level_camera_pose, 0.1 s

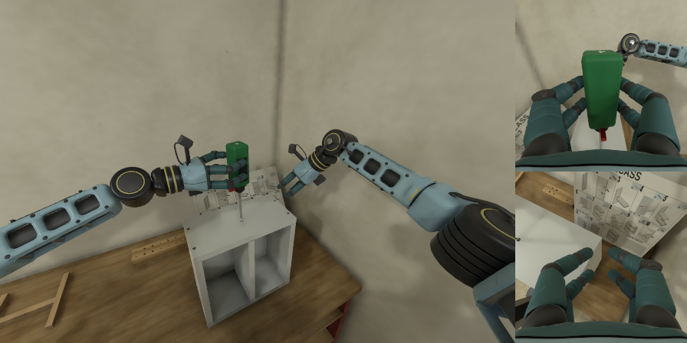R 96 333 549, -51 79 34, 55 0 84, 20, tips 18 -18 131, 19 18 131, -19 18 131, -19 -19 131. L -51 203 437, 87 1 50, 50 1 -87, 35, tips 18 25 130, 19 -26 131, -19 -26 131, -19 25 130. Base. Head -1 27. Camera 682, 0 45 89, 100 0 0
R524583387449579534555500584020t500500500i500500500m500500500r500500500 L487551359587501550550501413035t500500500i500500500m500500500r500500500 B500500500 E500500

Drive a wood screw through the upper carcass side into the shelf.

R524584388449579534555500584019t500500501 L487553360587502549549501413020t501459475i500556454m500556453r500445454
